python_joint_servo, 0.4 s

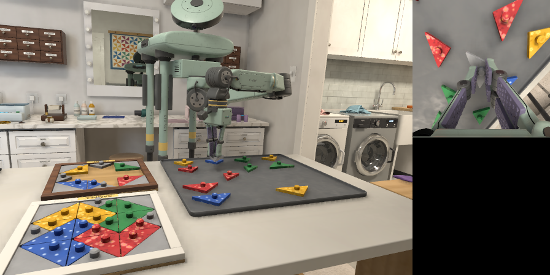R joints -45 101 80 125 76 92 -8, 592 -123 72, 0 0 -100, -95 -30 0, 12. Torso joints 606. Base. Camera 1373 -589 293, -86 47 -19, 47 88 4
arm.servo_j([-0.789, 1.765, 1.401, 2.176, 1.319, 1.601, -0.145])
arm.gripper.move(0.012)
torso.move(0.606)
base.move(0.000, 0.000, 0.000)

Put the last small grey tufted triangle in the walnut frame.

arm.servo_j([-0.535, 1.851, 1.429, 2.083, 1.260, 1.552, -0.587])
arm.gripper.move(0.000)
